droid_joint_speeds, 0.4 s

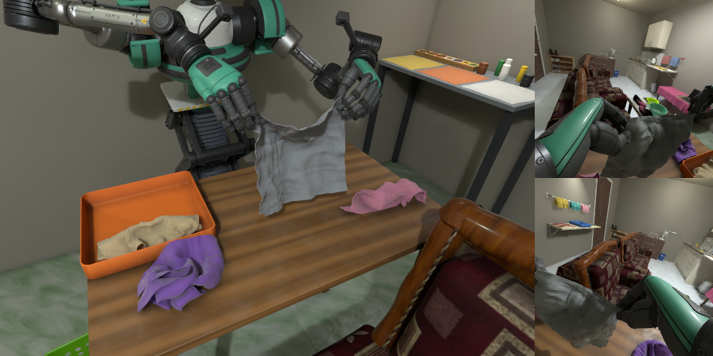R joints 131 49 -115 103 76 -37 72, 628 -102 290, 20 42 -88, 97 0 22, 0, tips 13 40 125, 22 51 126, 3 50 126, -12 47 122, -27 49 109. L joints 52 34 -20 101 64 -60 42, 625 106 276, 13 -77 -63, -98 0 -20, 0, tips 16 -43 122, 21 -56 124, 4 -58 124, -12 -55 122, -28 -57 109. Torso joints 199. Base. Camera 1140 -333 541, -73 38 -56, 46 89 1

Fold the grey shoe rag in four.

[0.00, 0.00, 0.00, 0.00, 0.00, 0.00, 0.00, 1.00, 0.000, 0.000, 0.000, 0.000, 0.000, 0.000, 0.000, 0.000, 0.000, 0.000, 0.000, 0.000, 0.000, 0.000, 0.000, 0.00, 0.00, 0.00, 0.00, 0.00, 0.00, 0.00, 1.00, 0.000, 0.000, 0.000, 0.000, 0.000, 0.000, 0.000, 0.000, 0.000, 0.000, 0.000, 0.000, 0.000, 0.000, 0.000, 0.000, 0.000, 0.000, 0.000]
